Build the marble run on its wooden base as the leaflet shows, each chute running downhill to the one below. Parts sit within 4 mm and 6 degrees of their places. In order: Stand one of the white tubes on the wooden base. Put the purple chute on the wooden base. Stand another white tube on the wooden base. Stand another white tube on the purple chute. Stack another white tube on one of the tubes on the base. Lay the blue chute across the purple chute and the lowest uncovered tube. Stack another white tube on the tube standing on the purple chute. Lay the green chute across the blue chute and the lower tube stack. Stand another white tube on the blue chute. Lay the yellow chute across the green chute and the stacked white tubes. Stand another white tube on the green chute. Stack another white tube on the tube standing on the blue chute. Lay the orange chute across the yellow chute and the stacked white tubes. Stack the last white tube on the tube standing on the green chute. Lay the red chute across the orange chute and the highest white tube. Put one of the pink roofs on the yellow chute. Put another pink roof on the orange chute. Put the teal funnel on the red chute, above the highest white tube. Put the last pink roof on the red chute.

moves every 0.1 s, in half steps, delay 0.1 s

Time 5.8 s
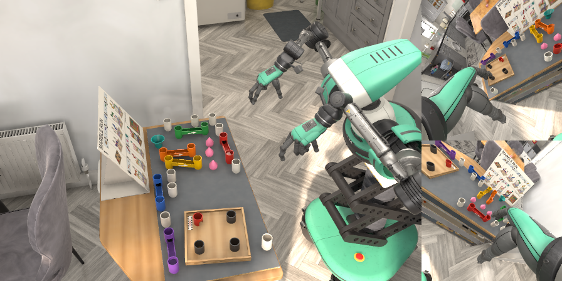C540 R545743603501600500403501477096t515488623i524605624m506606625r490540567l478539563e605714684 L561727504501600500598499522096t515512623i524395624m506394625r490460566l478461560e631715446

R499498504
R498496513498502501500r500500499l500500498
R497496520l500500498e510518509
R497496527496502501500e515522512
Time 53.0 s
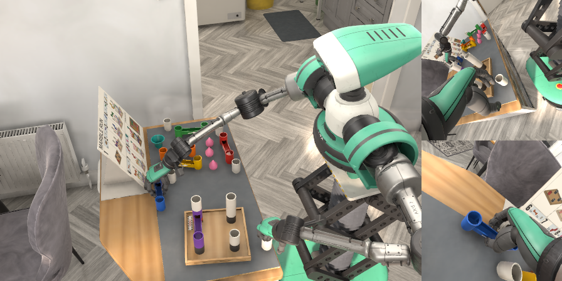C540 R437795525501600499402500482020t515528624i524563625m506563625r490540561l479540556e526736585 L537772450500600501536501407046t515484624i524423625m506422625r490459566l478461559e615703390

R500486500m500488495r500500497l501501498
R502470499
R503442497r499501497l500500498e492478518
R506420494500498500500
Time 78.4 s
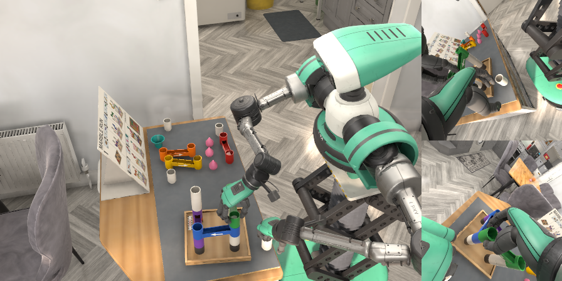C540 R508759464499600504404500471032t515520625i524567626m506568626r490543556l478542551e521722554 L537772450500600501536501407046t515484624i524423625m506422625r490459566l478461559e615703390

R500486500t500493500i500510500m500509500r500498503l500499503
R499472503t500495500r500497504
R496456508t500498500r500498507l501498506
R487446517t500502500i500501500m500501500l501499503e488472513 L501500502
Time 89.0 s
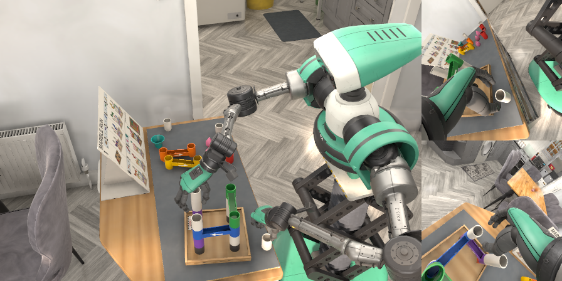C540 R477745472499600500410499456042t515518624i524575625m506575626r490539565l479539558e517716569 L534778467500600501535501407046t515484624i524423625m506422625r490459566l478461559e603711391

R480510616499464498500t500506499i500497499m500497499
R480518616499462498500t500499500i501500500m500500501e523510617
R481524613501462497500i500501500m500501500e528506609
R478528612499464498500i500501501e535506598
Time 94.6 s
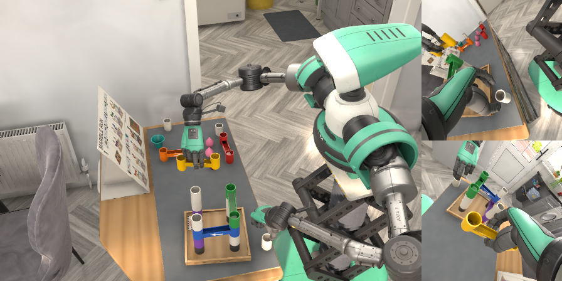C540 R480750518501600500504500400020t515528624i524563625m506563625r490542556l478542551e527720606 L534778467500600501535501406046t515484624i524423625m506422625r490459566l478461559e603712391

R539438407500496500500
R541442411498496501500
R537452414498496501500
R531472432
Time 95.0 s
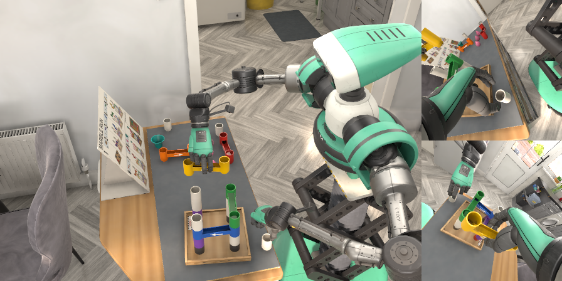C540 R489739500500600500507500400020t515528624i524563625m506563625r490542556l478542551e521716595 L534778467500600501535501406046t515484624i524423625m506422625r490459566l478461559e603712391

R522494450
R512512474
R506518492
R500514500
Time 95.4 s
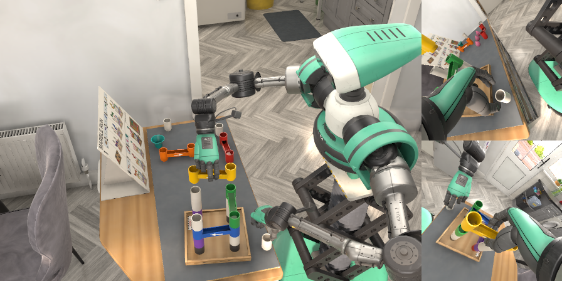C540 R492740493500600500507500400020t515528624i524563625m506563625r490542556l478542551e519716590 L534778467500600501535501406046t515484624i524423625m506422625r490459566l478461559e603712391

hold
hold
hold
R500516500501500497500 L502516499
R501530497 L502532499
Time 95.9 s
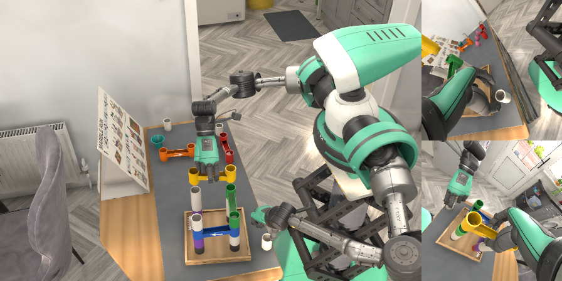C540 R492741493500600500507500400020t515528624i524563625m506563625r490542556l478542551e520717590 L534778467500600501535501407046t515484624i524423625m506422625r490459566l478461559e603712391

R501536497501502497500 L500546500
R501528497 L500550500t500497500i500503500m500503500
R500522500 L503542501t500495500i500505500m500505500
R500516500e501500504 L503530501i500505500m500505500
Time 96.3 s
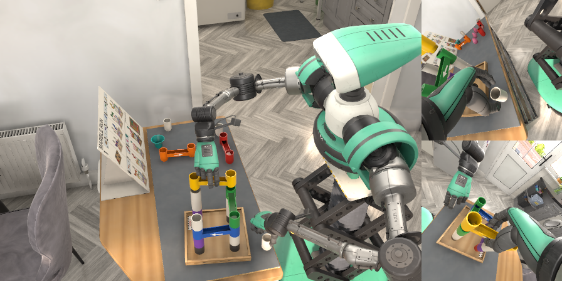C540 R492747493502600500507500400020t515528624i524563625m506563625r490542556l478542551e520720590 L534788467500600501536501407044t515483624i524425625m506424625r490459566l478461559e601715391

R500514500 L500514500t500496500i500505500m500505500
R500512500 Lt500496500i500505500m500505500
R501512502 L500500500i500505500m500505500
R500510500 Lt500496500i500505500m500505500
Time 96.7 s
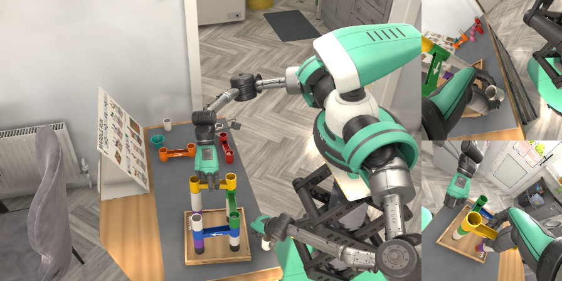C540 R492750493502600500507500400020t515528624i524563625m506563625r490542556l478542551e521720591 L534791467500600501536501407032t515478624i524431625m506430625r490459566l478461559e601716392

R500506500 Lt500501500i500505500m500505500
Lt500496499i500502499m500502499
Lt501486497i499506498m500505498r500500498l501500498
Lt502475493i498509497m500508496r500500497
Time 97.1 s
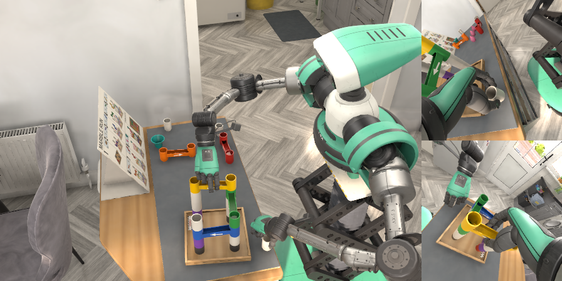C540 R492751493502600500507500400020t515528624i524562625m506563625r490542556l478542551e521720591 L534791467500600501536501407030t515478624i524434625m506433625r490459566l478461559e601716392

Lt503474492i498511497m500510496l501499497
Lt502475492i498513496m499512495r500500497
Rt502520494i498489497m500492497r500501500 L500498500t502476493r500500497l501500498
R500502500t501507498i499496499m500497499 L500488500l500500498
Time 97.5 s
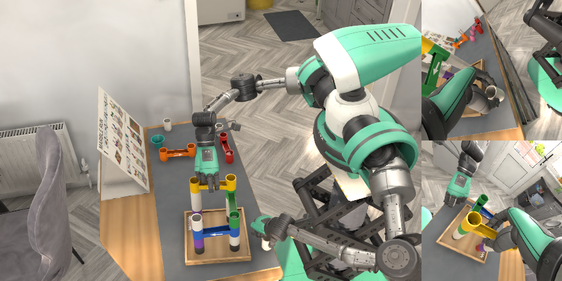C540 R492751493502600500507500400020t515528624i524563625m506563625r490542556l478542551e521720591 L534791467500600501536501407026t515475624i524434625m506433625r490459562l479460556e601716392

Rt500499500i500501500m500501500r500499500 L500474500r500500497l500500498
R500500500t500499500i500501500m500501500r500499500 L498448501
Rt500499500i500502500m500502500 L496426499r500499497l500499498
Rt500498500i500502500m500502500 L487406500
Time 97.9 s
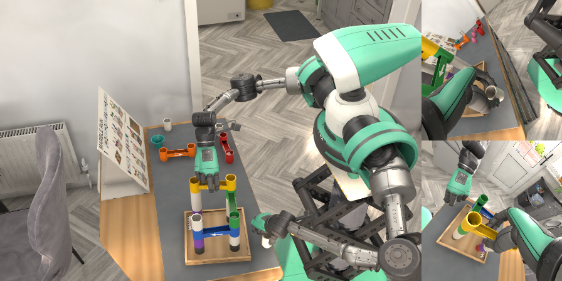C540 R492751493502600500507500400024t515526625i524564626m506565625r490542556l478542551e521720591 L534784467500600501536501407026t515475624i524434625m505434625r490460559l479460554e602713391

R500496500t500495500i500507500m500506500r500500501l500499501 L481398500
R500486500t500494500i500508500m500507500r500498503l500499504 L474394499r499499498l500499498e487474498
R499474503t500497500i500506500r500499506l500499503 L467396497e477478500
R496462512l501499506 L457400498e465482502
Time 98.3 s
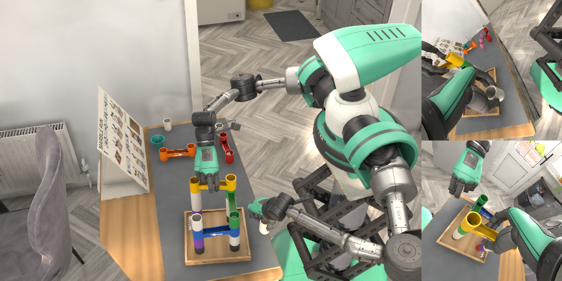C540 R492749493502600500506500400035t515521625i524571626m506571625r490541558l478540553e520719591 L530763467499600501535501406026t515475624i524434625m505434625r490458557l478459552e600708390

R489456529500502500500t500499500i500501500m500502500r500500503 L451404499499498498500e455490505
R478464557500512500500t500496500i500505500m500505500r500500502 L440406498
R468484584500522500500r500500502l500500502 L436414499
R463502598500530500500r500500502 L436428499
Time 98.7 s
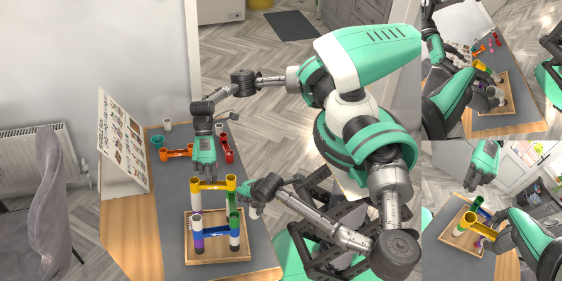C540 R488742501502600500501500400041t515519625i524575626m506575625r490540563l479540558e522717598 L520743466500600500536500407026t515475624i524434625m505434625r490458556l478458551e590706392

R460508601500536500500r500500502 L440446498
R460514601500538500500r500500502l500499501e541492574 L453474498
R462516601500538500500 L467500497
R464516600502538499500 L484516497
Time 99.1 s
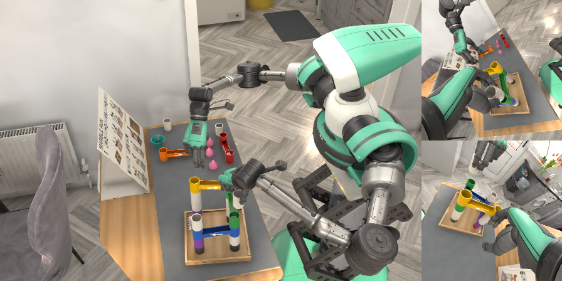C540 R480744521501600500476500403046t515517625i524577626m506577625r490540565l478539560e531716614 L509735466500600500536500407026t515475624i524434625m505434625r490458556l478458551e581706395

R464518600502540499500 L494520500
R462520601501540502500 L500514500
R464522600501538502500
R461522599500538500500
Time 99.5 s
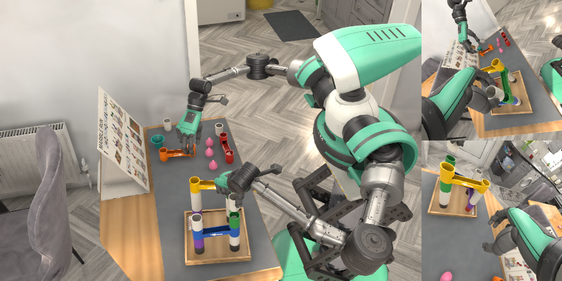C540 R472748541501600499450500413046t515517625i524577626m506577625r490540566l478539560e540714624 L507738466500600500536500407026t515475624i524434625m505434625r490458556l478458551e580707396

R461522599500538500500 Lt501476493r500499500
R461524599500540500500
R463524598501540502500e533484527
R463526598501538502500e530482523
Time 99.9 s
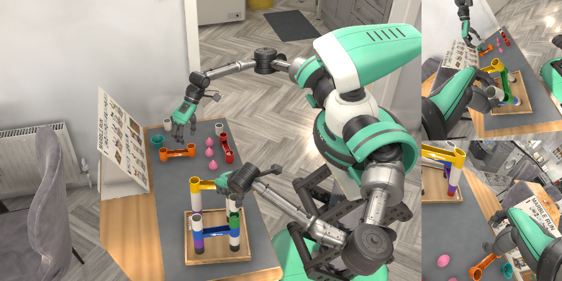C540 R464753561501600499429500430046t515517625i524577626m506577625r490540566l478539560e547712631 L507738466500600500536500407026t515475624i524434625m505434625r490457556l478458551e580707396

R463524598503538501500
R463528598502540499500
R463528598500540500500
R463528598500538500500
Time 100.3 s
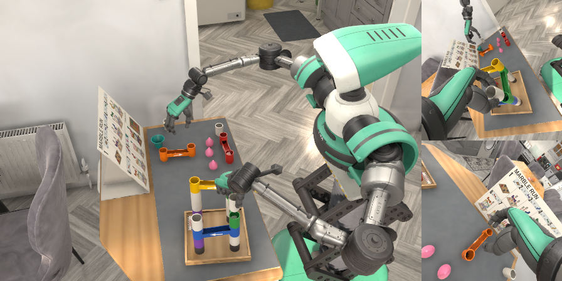C540 R456759581501600499412501452046t515517625i524577626m506577625r490540566l478539560e551711633 L507738466500600500536500407026t514475624i524434625m505434625r490457556l478458551e580707396

R463528598501538502500
R464528596501540502500
R464530596500540500500
R464532596502538499500
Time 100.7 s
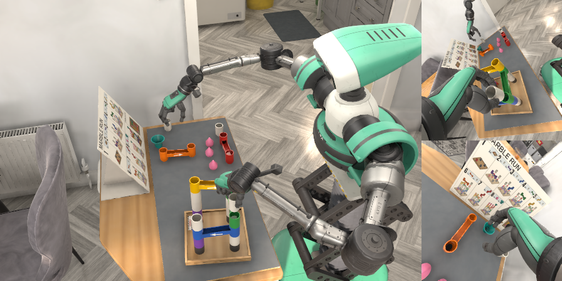C540 R448765601501600498402500478046t515517625i524577626m506577625r490540566l478539560e551712633 L507738466500600500536500407026t514475624i524434625m505434625r490457556l478458551e580707396

R462534596503538501500
R463536594503538501500
R466536589501534502500
R471536574501526502500
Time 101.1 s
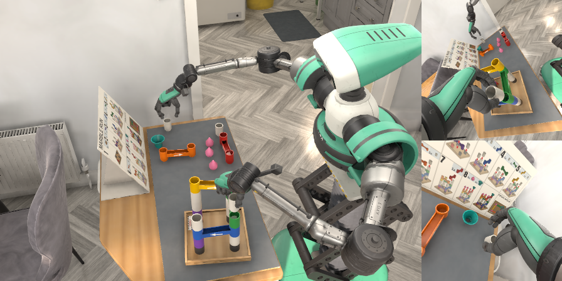C540 R440772620501600499400501505046t515517625i524577626m506577625r490540566l478539560e547715630 L507738466500600500536500407026t514475624i524434625m505434625r490457556l478458551e580707396

R476534557503516501500
R485528535
R492520518
hold
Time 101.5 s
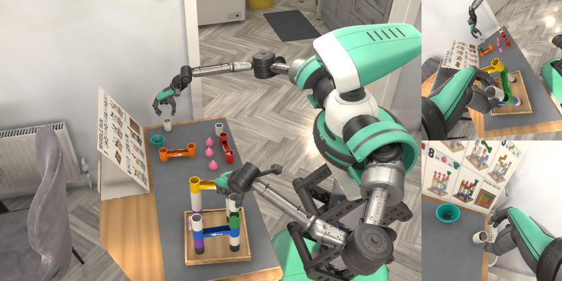C540 R436779631501600499401501515046t515517625i524577626m506577625r490540566l478539560e543718626 L507738466500600500536500407026t514475624i524434625m505434625r490457556l478458551e580707396

R500502500500500500500
hold
R500500500
hold
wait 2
